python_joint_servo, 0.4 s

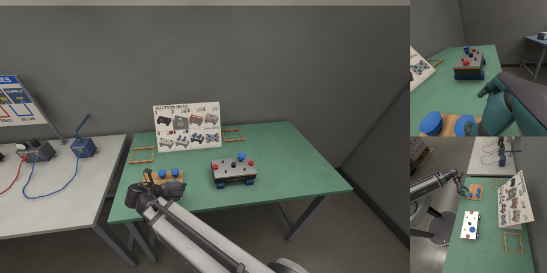R joints -49 84 27 -52 -99 161, 510 248 936, 67 -10 -73, -15 -99 0, 31, tips 15 13 122, 15 82 123, 7 36 87, -8 31 78, -18 32 70. Torso joints 622. Base. Camera 38 164 1612, 77 -7 -63, -9 -100 0
arm.servo_j([-0.851, 1.473, 0.027, -0.913, -1.729, 2.803])
arm.gripper.move(0.031)
arm.move_thumb(0.015, 0.013, 0.122)
arm.move_index(0.015, 0.082, 0.123)
arm.move_middle(0.007, 0.036, 0.087)
arm.move_ring(-0.008, 0.031, 0.078)
arm.move_little(-0.018, 0.032, 0.070)
torso.move(0.622)
base.move(0.000, 0.000, 0.000)

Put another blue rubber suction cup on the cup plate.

arm.servo_j([-0.871, 1.460, 0.031, -0.905, -1.729, 2.820])
arm.move_index(0.015, 0.081, 0.123)
arm.move_ring(-0.008, 0.032, 0.077)
